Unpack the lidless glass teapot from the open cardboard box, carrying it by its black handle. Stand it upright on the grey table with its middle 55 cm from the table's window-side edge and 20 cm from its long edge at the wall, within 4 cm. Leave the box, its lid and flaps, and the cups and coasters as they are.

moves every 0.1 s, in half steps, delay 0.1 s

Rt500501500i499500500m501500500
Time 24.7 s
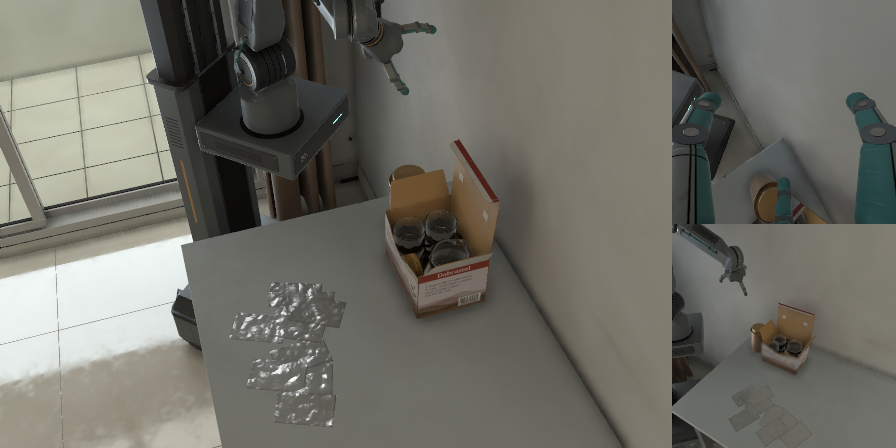C544 R525738629544570556578500438142t500418647i571541647m429541647e453662650

R500500494496498499500t500512500i490494500m510494500
R500502484490494497500
R503504468482488497500t500510499i491495499m509495499
R505508454474482497500t500507499i491495499m509495499
R506512440470478496500t500506500i490495500m510495500
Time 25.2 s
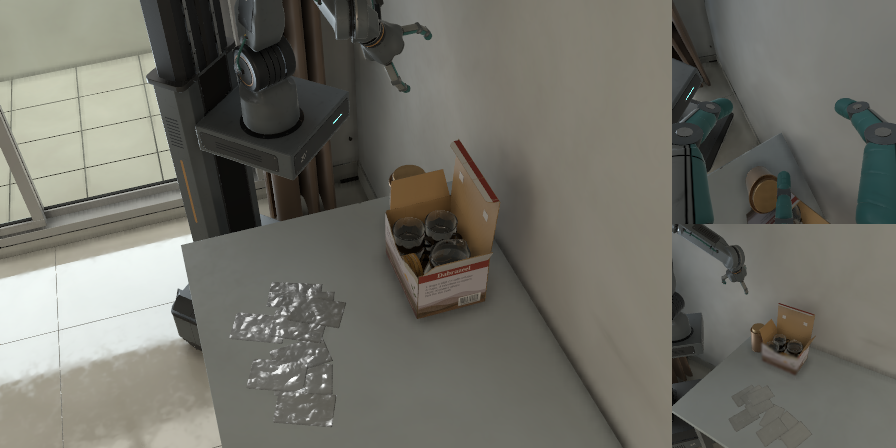C544 R525739625543573553581495441120t500432647i559534647m441534647e454662649

R506516427468476495500t500505500i490494500m510494500
R506520417468476497500t500506500i489494500m511494500
R506520412468476497500t500507500i490494500m510494500
R506522410467474499500t500508500i490494500m510494500
R506524410467474499500t500509500i490494500m510494500
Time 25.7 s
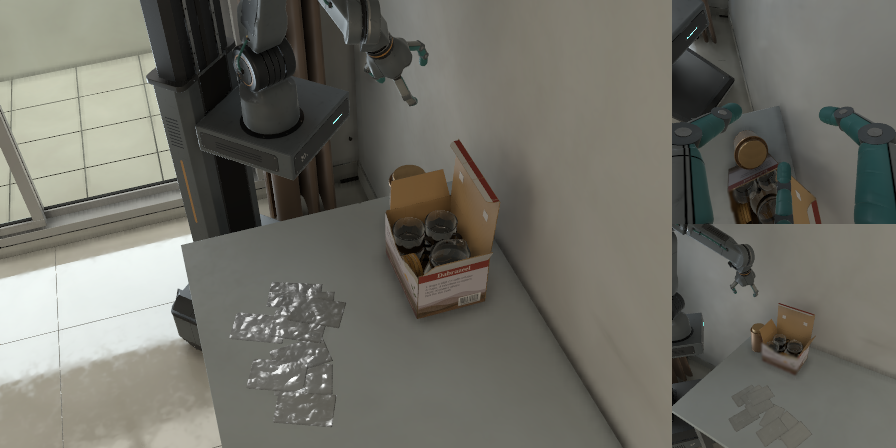C544 R526743609536583542590481460089t500442646i543525647m457525647e458664642

R508524413467472499500t500509500i490494500m510494500
R508526413468472502500t500509500i490494500m510494500
R508528413468472502500t500511500i490494500m510494500
R508530413470472504500t500512500i490494500m510494500
R507530415470472504500t500512500i496497500m504497500
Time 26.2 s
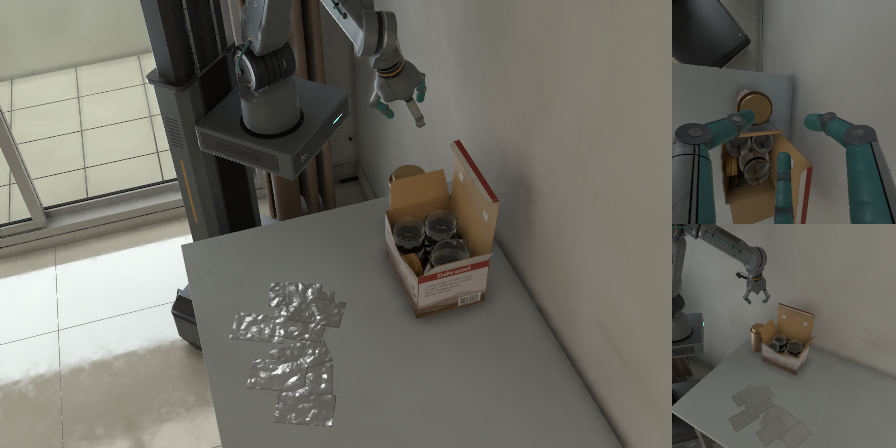C544 R527749589528592528596476485056t500457647i528516647m472516647e465667633

R507530415472470505500t500512500i496498500m504498500
R506532417472470505500t500501499i497499499m503499499
R506534417471470507500t500505498i489494496m511494496
R506536417471470508500t500504500i499499500m501499500
R506538417473470509500t500503501i502501501m498501501
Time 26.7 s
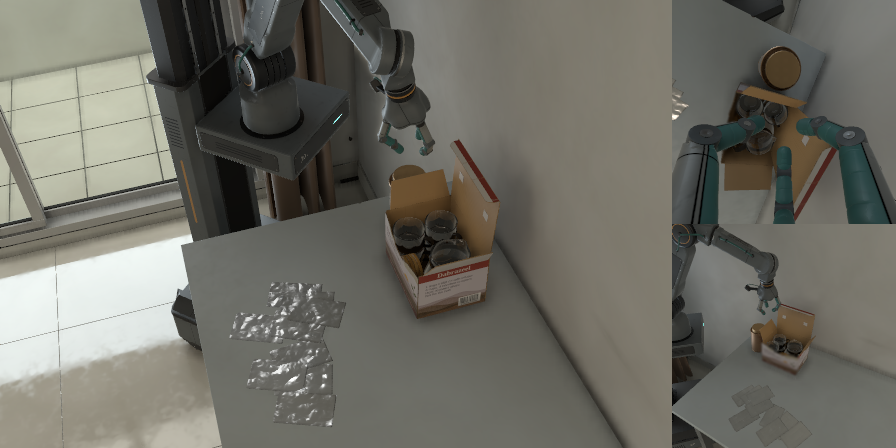C544 R528757570519597514597479511033t500469645i519511645m481511645e471673624

R506540419475468510500t500502501
R505542421474468511500t500503499i496497498m504497498
R507544421474468511500t500510496i487492494m513492494
R507546423476470512500t500503499i497498499m503498499
R506548425475468514500t500498502i506504503m494504503
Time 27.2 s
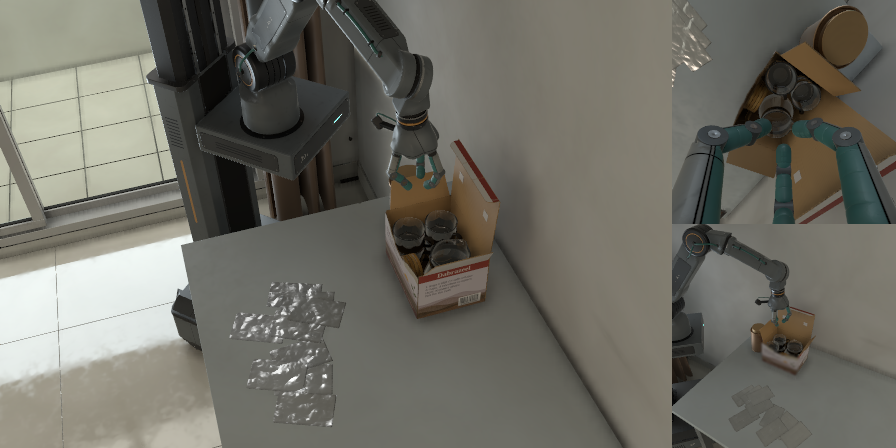C544 R529766552510600499593491537021t500478644i514508643m486508643e478680615

R506552427477468514500
R506554433477468516500
R506554440477470516500
R505550452479470517500
R506546462478470519500
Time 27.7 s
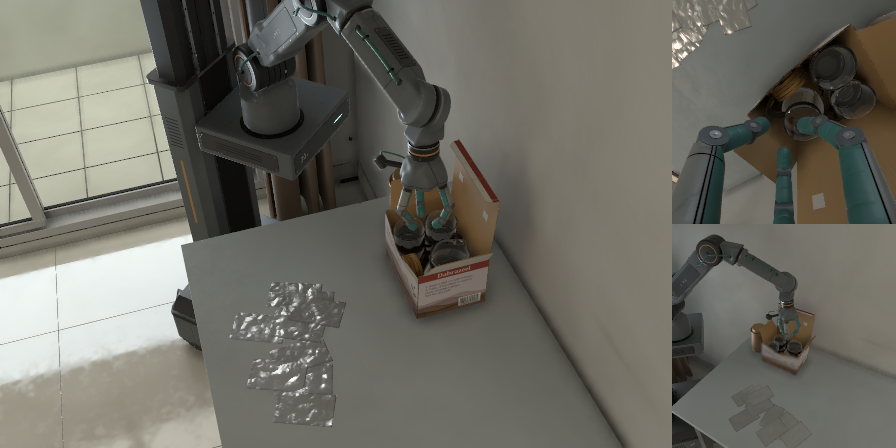C544 R530778537500599484581509557036t500474647i523513647m477513647e485688607

R506542472480468519500
R505538481480468521500
R501532488484472520500
R502524494487478517500
R501516498491486510500
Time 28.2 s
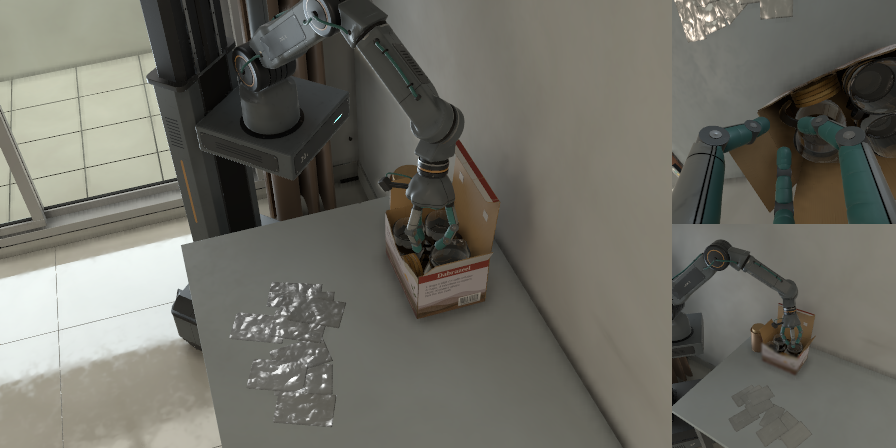C544 R531786531491595470564529571036t500474647i523513647m477513647e491693605

R501508498495492505500
hold
hold
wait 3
R498496501
R496496501
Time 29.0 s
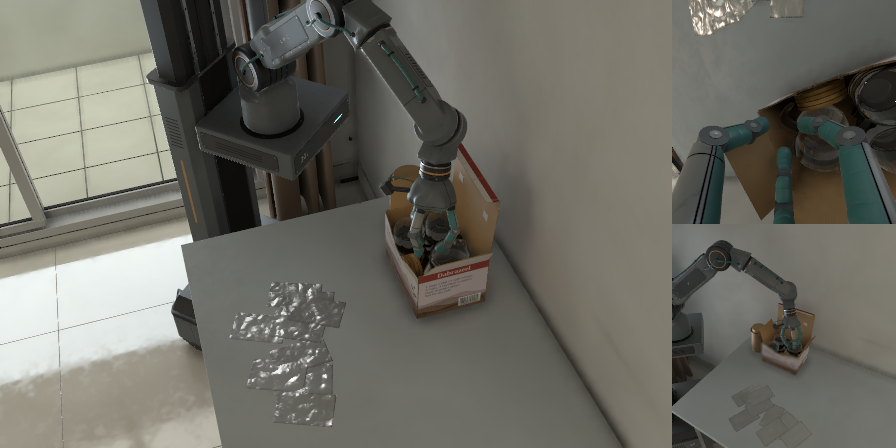C544 R531788531489594467559533574036t500474647i523513647m477513647e492694605

hold
hold
hold
R505514495t500506500i495497500m505497500
R511530491
R514546487t500506500i495497500m505497500
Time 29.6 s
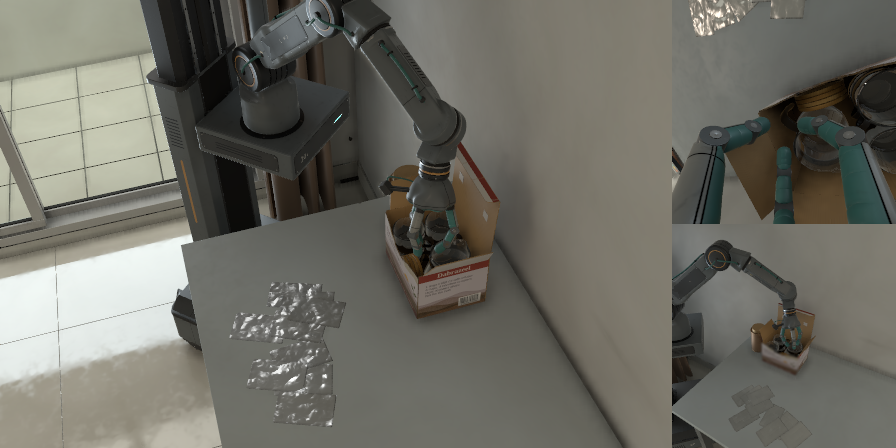C544 R531788531489594467559533574034t500475647i522513647m478513647e492694605

R512550487t500504499i495497498m505497498
R508546486t500501499i498499499m502499499
R506542485t500499500
R503534488t500499501i501500501m499500501
R502528492
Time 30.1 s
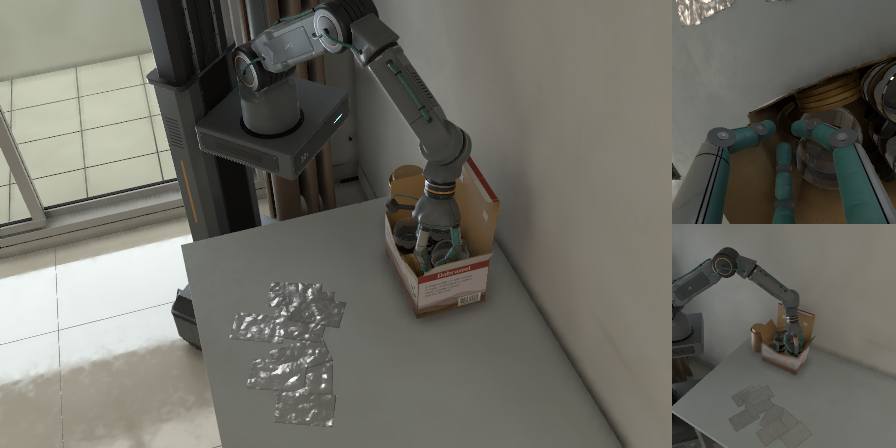C544 R534798527489594467559533574021t500481646i516509646m484509646e496701601

R500522494
R499518496
R497514497
R498512499
R498510499
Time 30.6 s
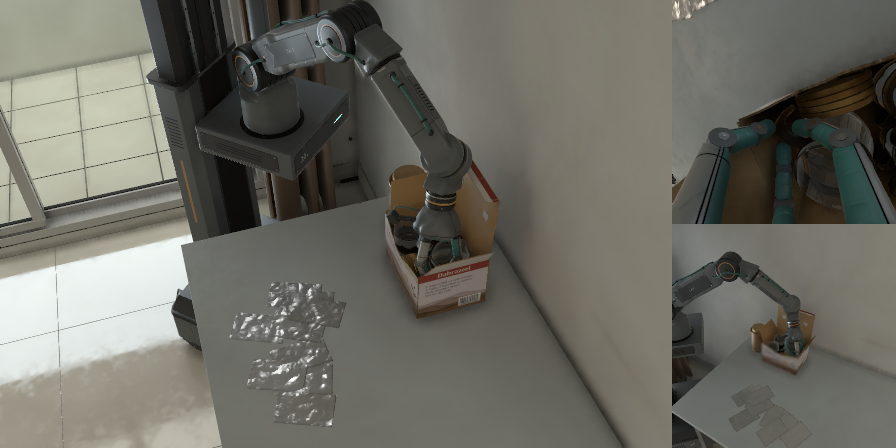C544 R534804526489594467559533574023t500480647i517509647m483509647e497705599

R498508499
hold
hold
Rt500500499
R500500500
hold
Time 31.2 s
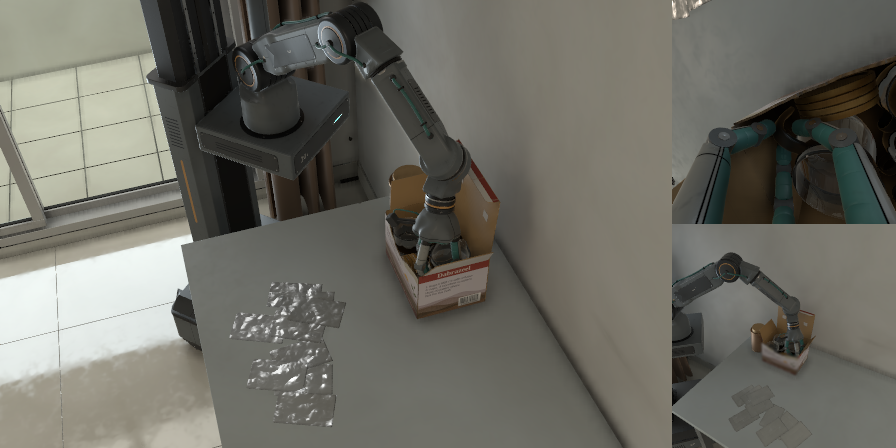C544 R534805526489594467559533573022t500481646i517509647m483509647e497706598

Ri500501500
R500502500t500499500i495498500m505498500
R499504502
R498506501m505497500
Ri495497500m505497500
Rt500499501m505497500
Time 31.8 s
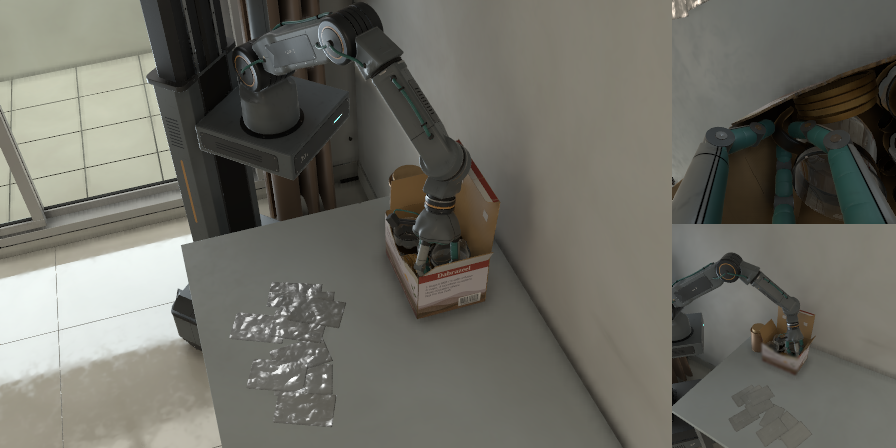C544 R534806526489593466559533573016t500479646i512507647m487507647e497706598

Ri496497500m501500499
Ri495497500
Rt500505498i495497497m508496496
R500500500t500510496i490495493m514493493
Rt500513494i486492490m518490490
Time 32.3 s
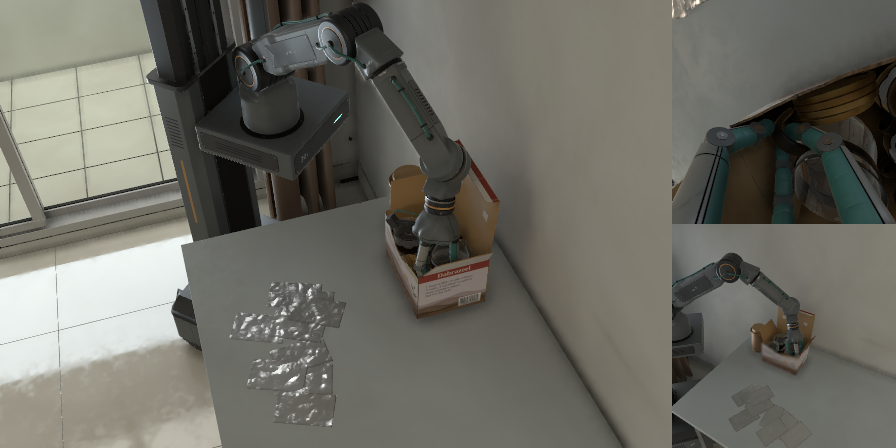C544 R534806526489594466559533573011t500480647i508504647m490505647e497706598

Rm516491491
Rm514491491
hold
hold
hold
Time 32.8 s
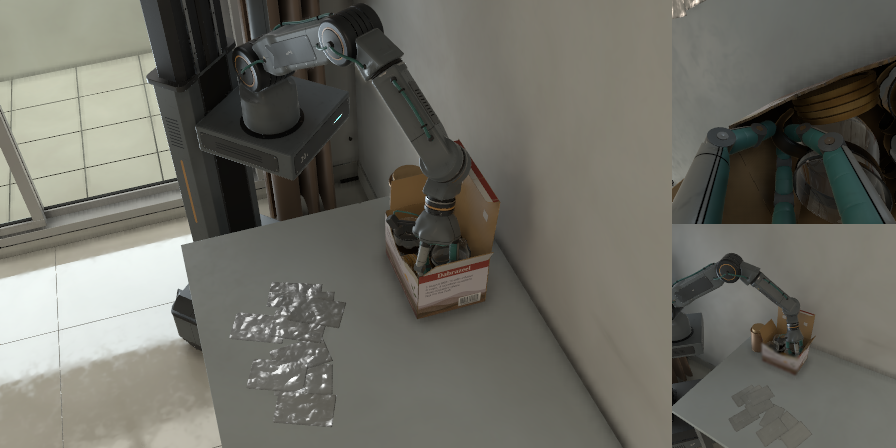C544 R534807526489594467559533573008t500481646i507505646m492505646e498706598

R500492500t500515493i481488486m520487486
R498486499502498499500t500517492i479487484m522486484
R498480499505498497500t500517491i479486483
R498474499505500495500t500512495i485490489m515489490
R498470499505500495500t500511495m514489490
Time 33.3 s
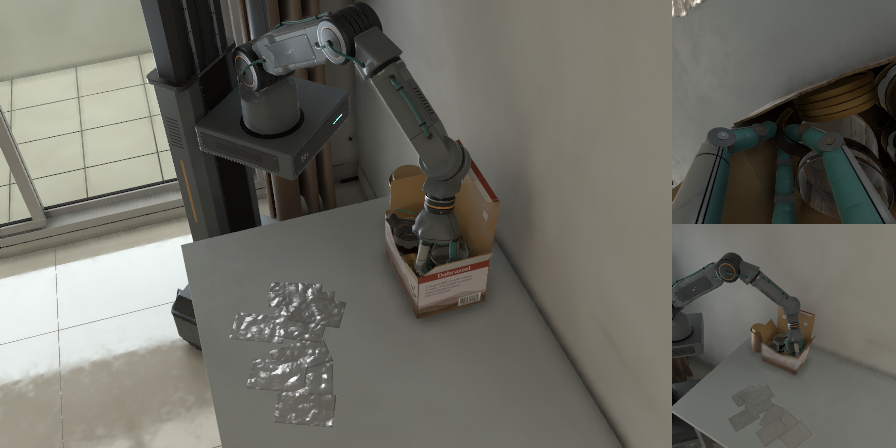C544 R534805526490594468559532574007t500482645i507505646m493505646e497705598

R499468502505500495500m514488490
R498470501t500513494i483488487m517487487
R499474502t500515493i481487485m519486485
Rt500516492i479485483m521485483
hold
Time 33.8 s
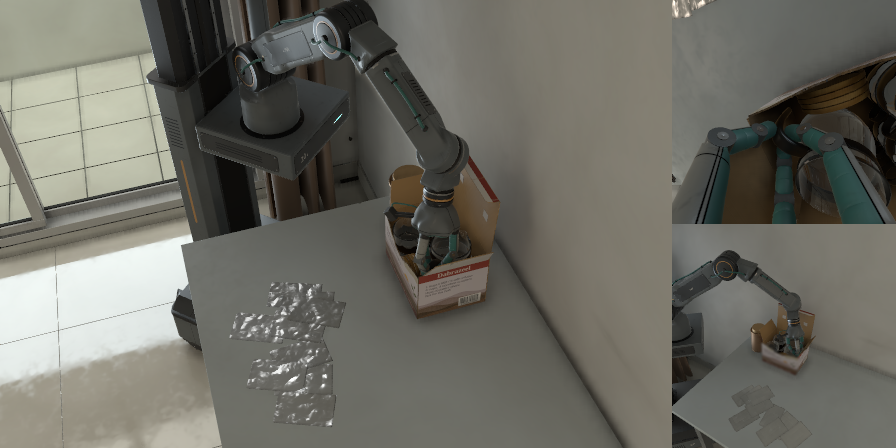C544 R534799526492595470560529575008t500482645i507505646m492505646e495703599

hold
hold
R500486500502500499500
R500476500505502497500
R499460498507502496500
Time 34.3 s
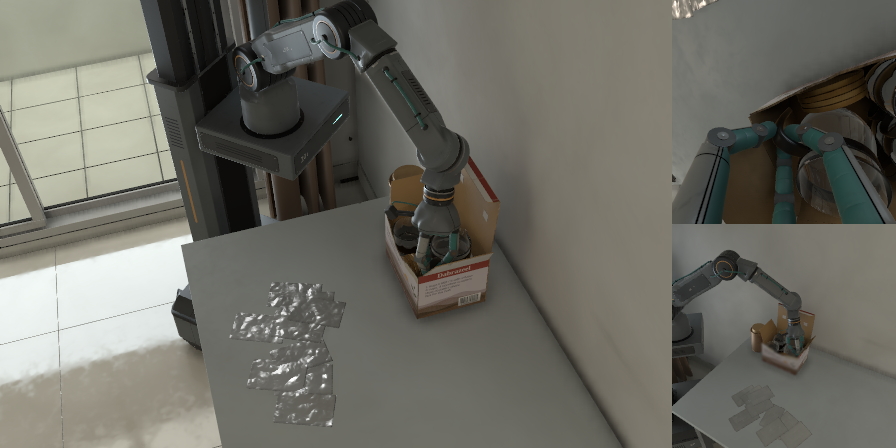C544 R534798526492595471560528575007t500482645i507505646m492505646e495703599

R499448498507502496500
R499434498
R498424499
R498420501
R498418501m520484484
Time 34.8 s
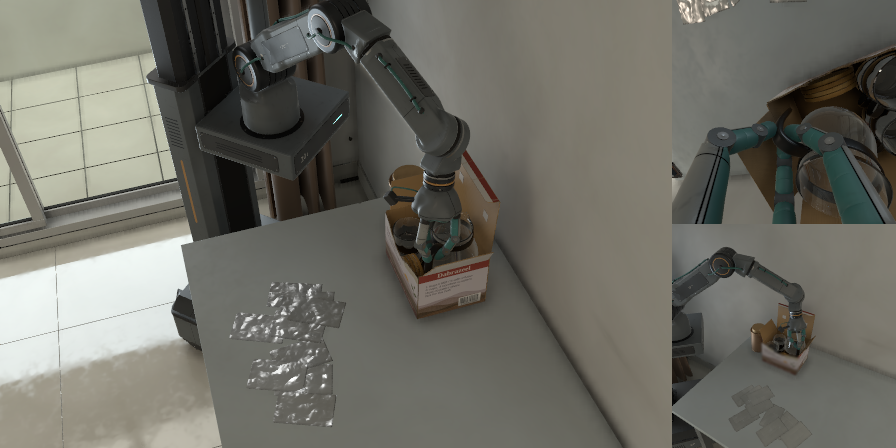C544 R534786525493596474561525575007t500482645i507505646m492505646e493700600

R499418502502500501500
R496420499
R488422492
R474426482
R463432469
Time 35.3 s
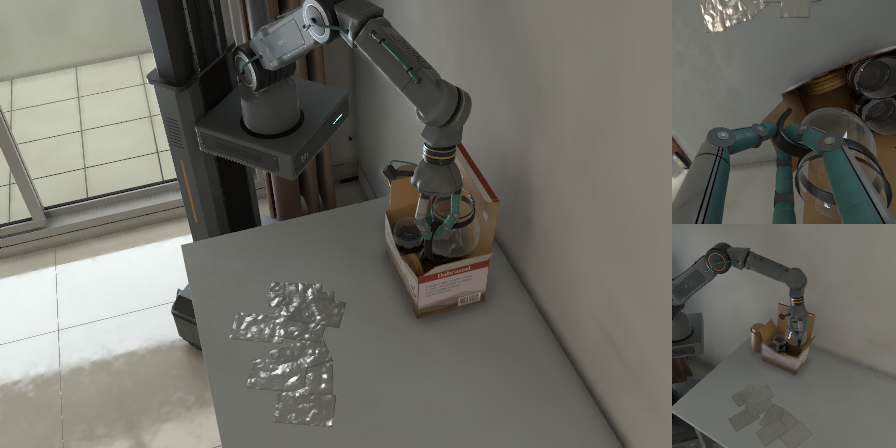C544 R533770524493596474561525575007t500482645i507505646m492505646e490696602

R456434457501498498500
R448434440499496498500
R444436426497494497500
R442444411492492498500
R445454400488492497500
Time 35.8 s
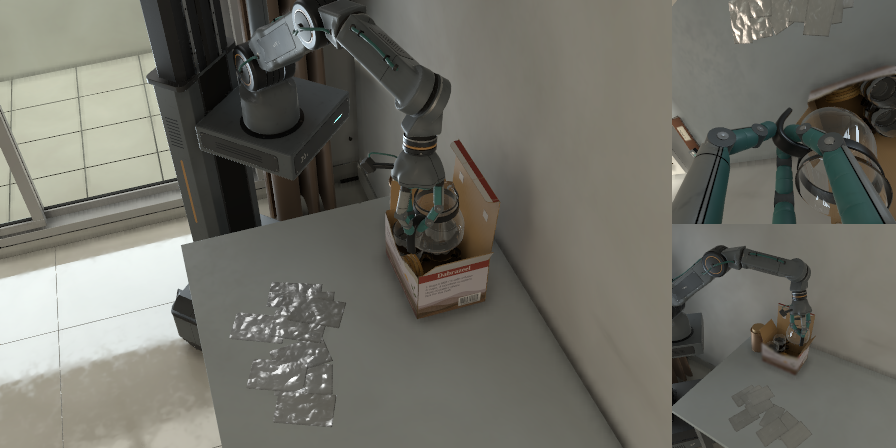C544 R523756513495596473559525577007t500482645i507505646m492505646e485696598

R451472391485490496500
R463494386481490495500i479484482m519484484
R481526389479490494500
R499554398477492494500
R519578416477492494500
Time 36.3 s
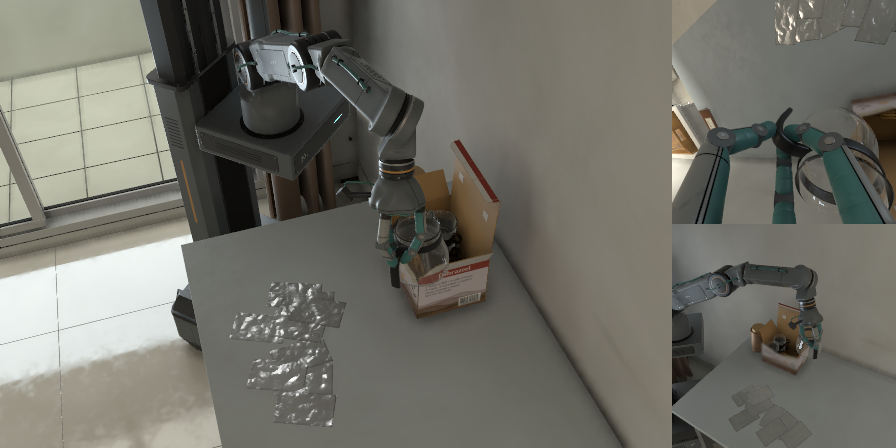C544 R515754489500592461554533577007t500482645i507504646m492505646e482711584

R535594435477492492500
R546602453477490492500
R553606467479490494500
R556604478481492495500
R556598486485492496500
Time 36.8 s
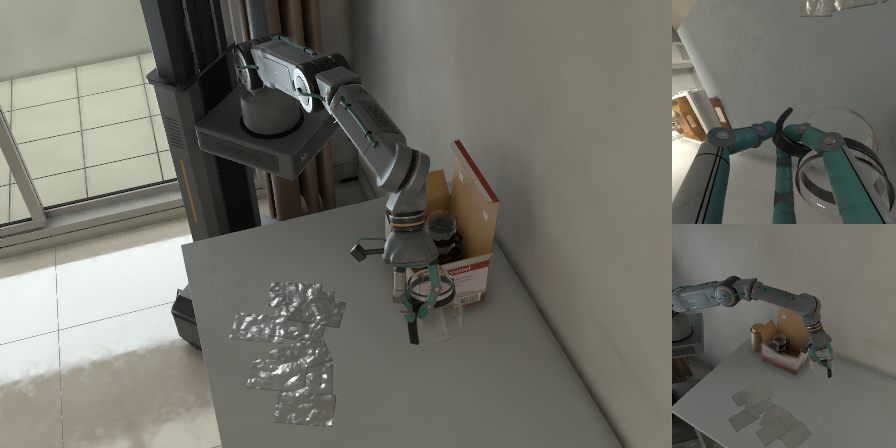C544 R522775476506585447551543575007t500482645i507504646m492504646e484721579

R550588491488494497500
R545574496490494497500
R536562498
R529550500497496497500
R523538500
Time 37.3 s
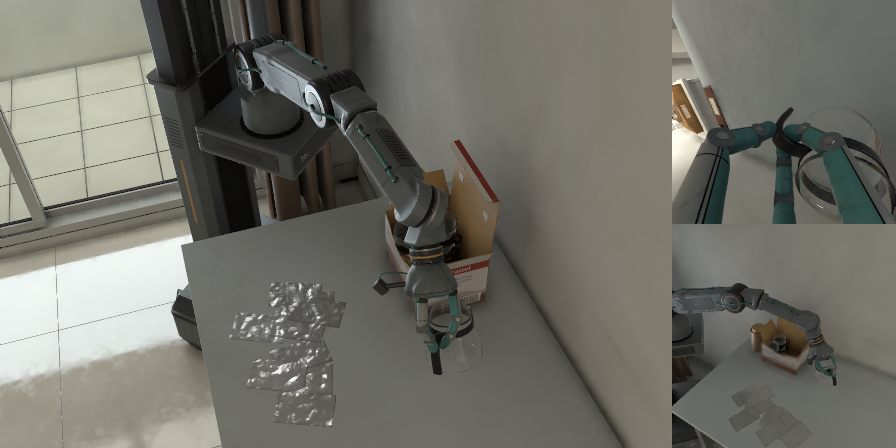C544 R532793473509581441548548573007t500482645i507504646m493504646e489730578

R516528500
R512522501m518483485
R510518501500498500500
R508516500
R508518500
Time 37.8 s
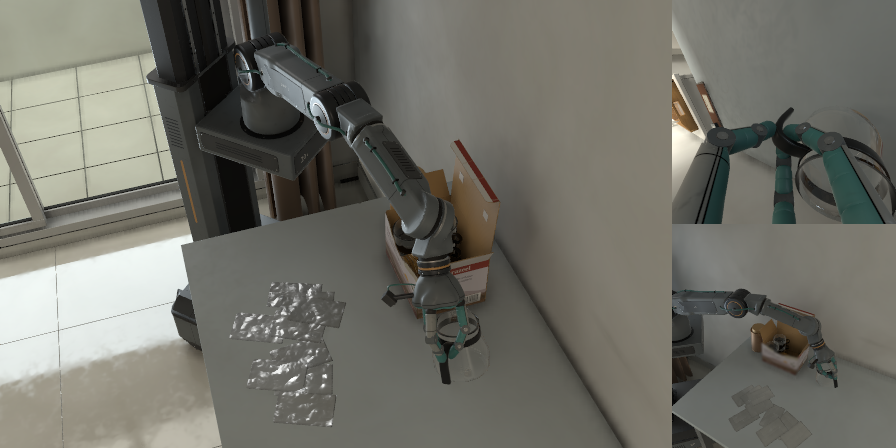C544 R536800473510580441548548574007t500482645i507504646m493504646e491737578

R510520501
R510522501
R510522503
R506518502i480486484
R504514501
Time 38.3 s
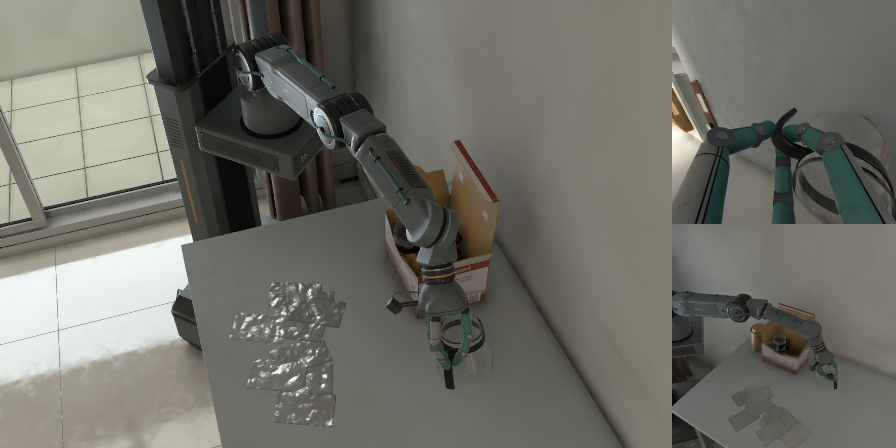C544 R538805472510580441547548574006t500481645i506503645m493503646e492743577

R502510501
R501508502t500518491i482486485m517486486
R501508502
hold
hold
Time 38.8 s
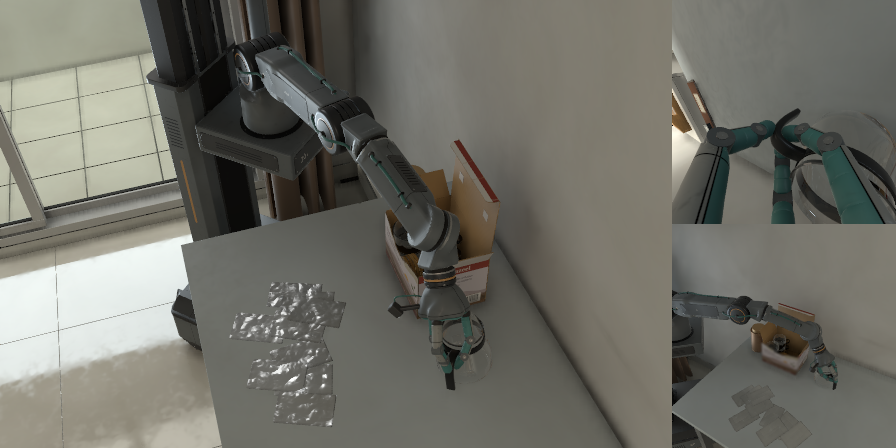C544 R538807472511580441548548574006t500481646i506502645m492502646e493746577

hold
hold
R499496502500500500500
Ri483486486
hold
hold
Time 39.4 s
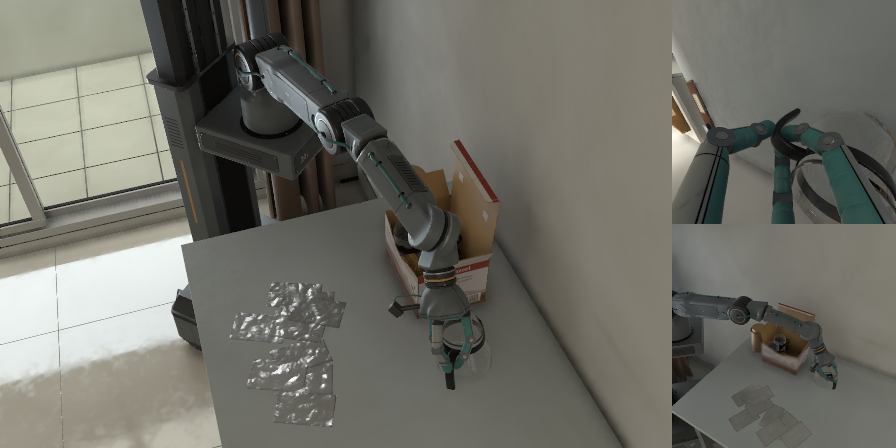C544 R539807473511581442548547574006t500481646i506502645m493502646e493746577

R499496502500500500500
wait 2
Rt500519490i484486486m516487487
hold
R498500499t500510495i491493494m508493494
R499504498498500499500t500500501i499500500m501500500
Rt500498500i502501500m498501500
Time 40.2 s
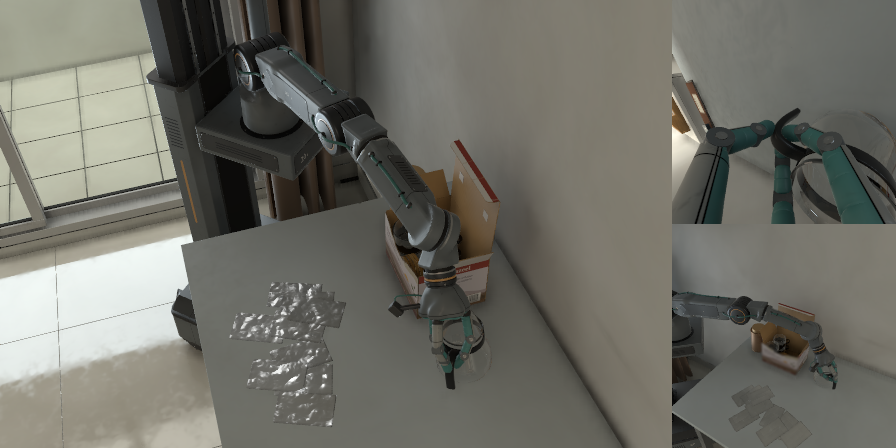C544 R539807473510581442548547574007t500480646i506502645m492502646e493746577

R498502499t500496500i504502500m497502500
R498498499498500501500t500489499i515508500m486509499
Rt500478500i529517500m476516499
Ri527516501m473517500
Rt500491501i516510501m484511501
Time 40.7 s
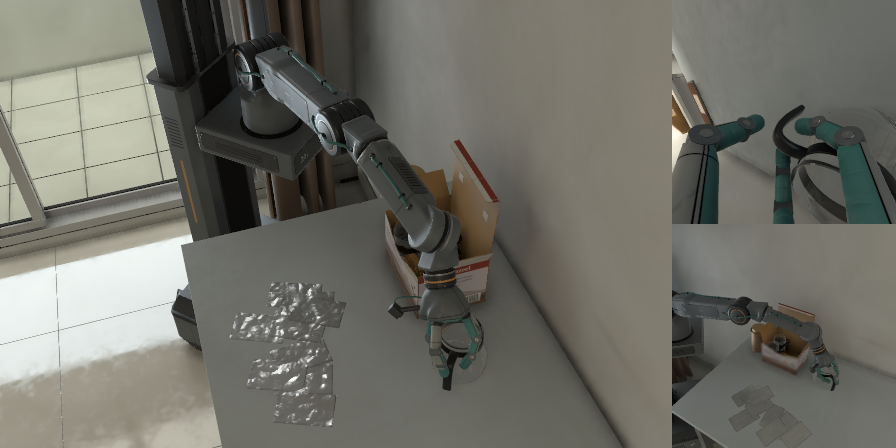C544 R538808472510580441548548574048t500462646i526514646m475514646e493747577

R499498502t500500501i505504501m494504501
Rt500502500
hold
R498496499
hold
R497496497
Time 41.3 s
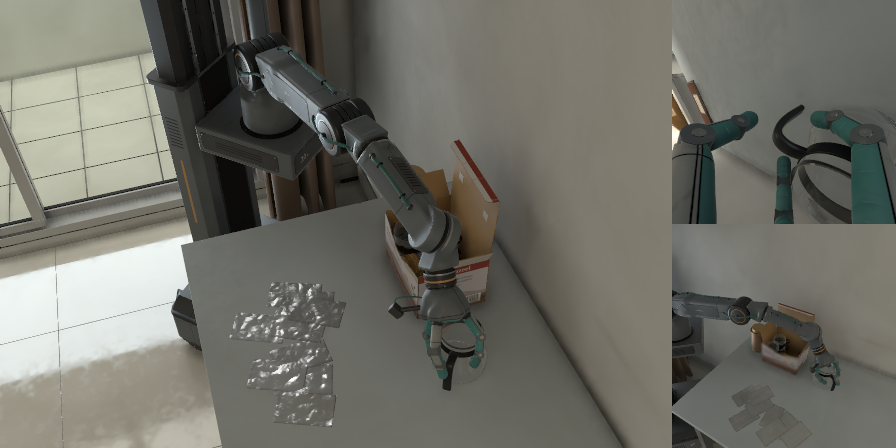C544 R538808472510580441547548574066t500459647i536521647m464520647e493747577

R497494497
R496490499
R496482501
R495476505
R495466509
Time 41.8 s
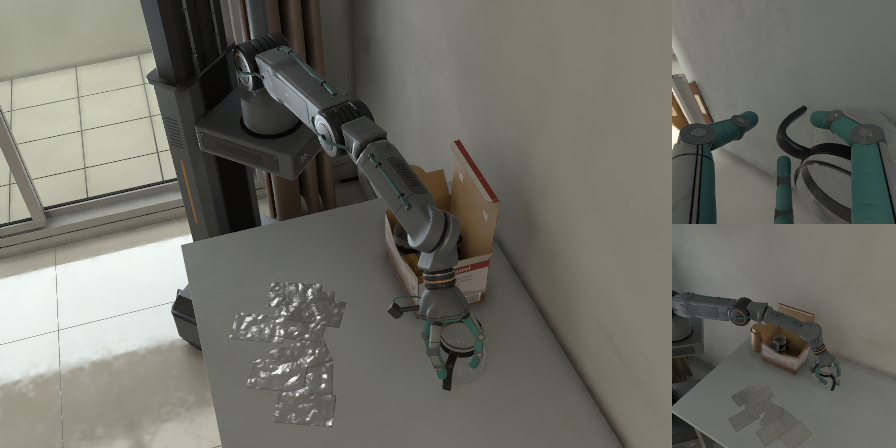C544 R538807472510580441547548574066t500459647i536521647m464520647e493747576

R493456519
R493446533
R487440553
R487434563
R487430563
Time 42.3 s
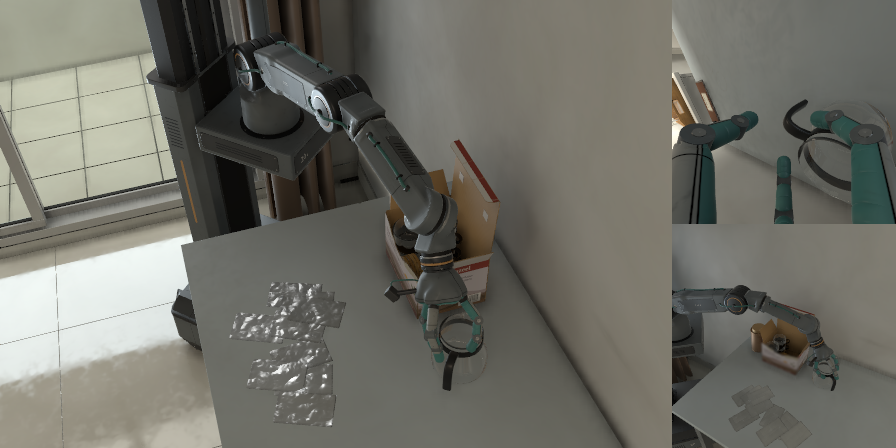C544 R537798476510580441548548573066t500459647i536521647m464520647e492731580

R489432555
R489440547
R492450537
R494462528
R497476518
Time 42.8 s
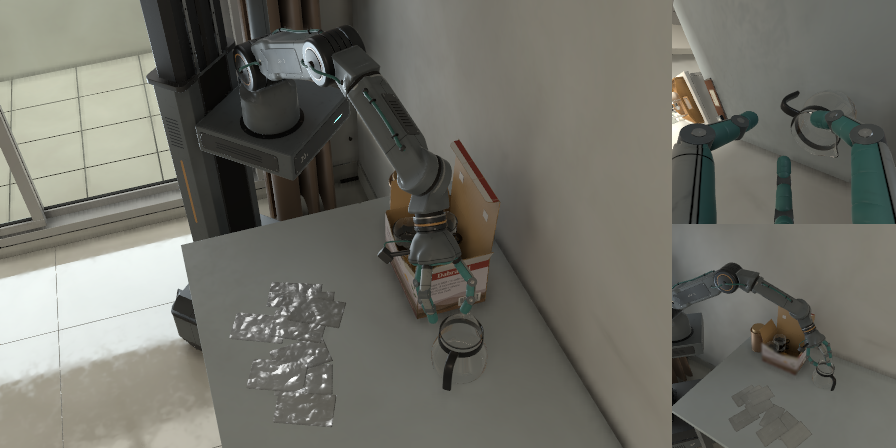C544 R534785487510580441548548573066t500459647i536521647m464520647e489710589

R497486510
hold
hold
hold
hold
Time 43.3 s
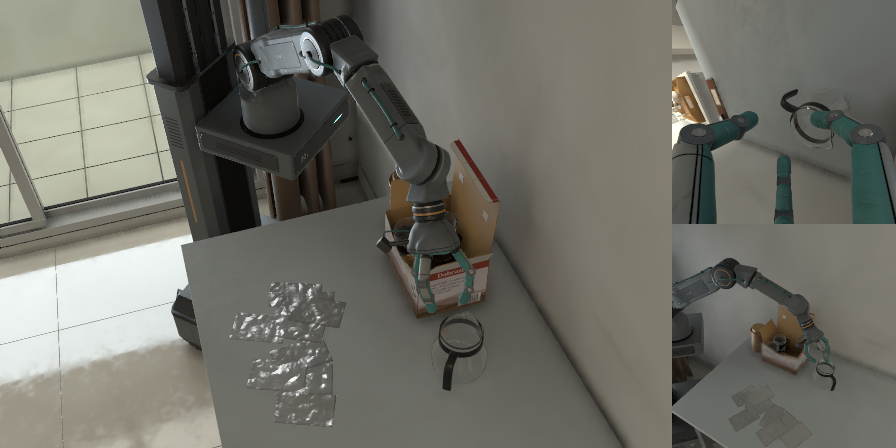C544 R534782490510580441547548574066t500459647i536521647m464520647e488707590

hold
hold
hold
hold
hold
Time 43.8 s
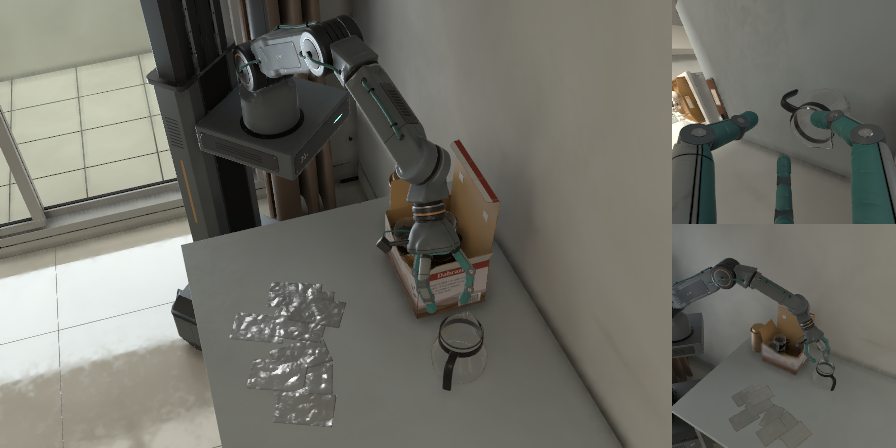C544 R534782490510580441547548574066t500459647i536521647m464520647e488707590

hold
hold
hold
hold
hold
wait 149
done
